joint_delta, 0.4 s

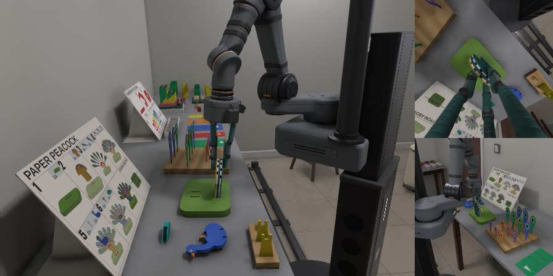R joints -36 -43 9 139 -15 33 -51, 247 338 127, 7 6 -100, -78 -62 -9, 30. Torso joints 723. Base. Camera -268 940 476, 64 -70 -32, -75 -66 -4

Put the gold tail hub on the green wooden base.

R523515556439554543393494 B500500500
